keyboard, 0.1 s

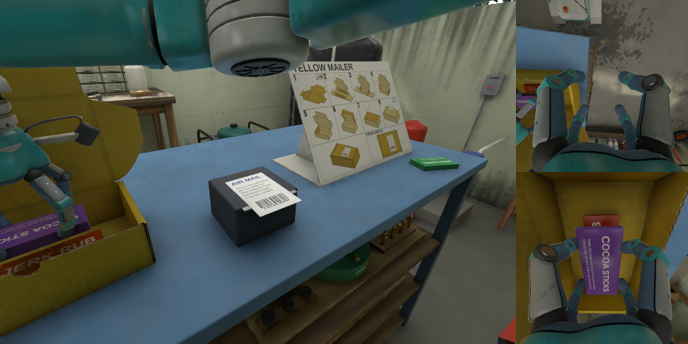R -289 193 236, 0 100 1, -11 1 -99, 79, tips 0 -49 123, 42 0 123, 0 44 123, -46 0 123. L -380 92 24, 0 100 -1, -8 -1 -100, 64, tips 0 39 123, 39 0 123, 0 -39 123, -38 0 123. Base. Head -40 26. Camera 270, 0 44 90, 100 0 0

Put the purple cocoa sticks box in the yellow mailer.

R> f11 x15
